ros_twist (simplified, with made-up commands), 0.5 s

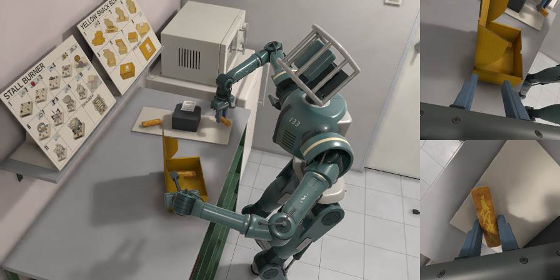R 282 -401 51, 1 0 -100, 85 53 1, 25. L 546 182 175, -3 -77 -64, -100 1 4, 40. Base. Camera 666 1218 1308, -16 -75 -64, -99 16 5

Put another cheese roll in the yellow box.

right_twist: {linear: {x: -0.001, y: -0.001, z: 0.003}, angular: {x: 0.00, y: 0.00, z: 0.00}}
right_gripper: {position: 0.023}
left_twist: {linear: {x: 0.000, y: 0.000, z: 0.000}, angular: {x: 0.00, y: 0.00, z: 0.00}}
left_gripper: {position: 0.040}
cmd_vel: {linear: {x: 0.000, y: 0.000}, angular: {z: 0.000}}
